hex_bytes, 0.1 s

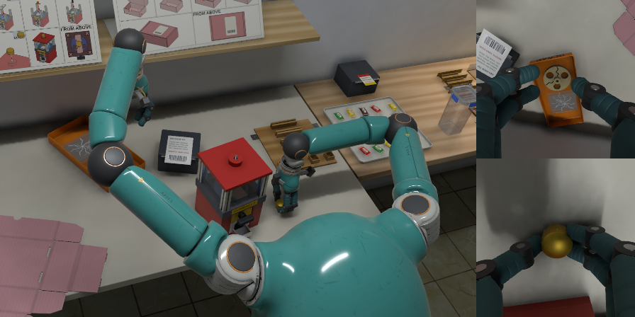R 280 1301 1133, 0 100 0, 41 0 -91, 20, tips 0 -20 145, 12 18 146, -12 18 146. L -153 1026 1128, 0 100 0, -84 0 -55, 31, tips 0 25 145, 12 -24 147, -12 -24 146. Base. Camera 1318, 8 70 70, 99 -12 0

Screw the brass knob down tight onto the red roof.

8008007A7800800800F4F800800800800800800800800800800800800800800800C00800800800800800800800800800800800800
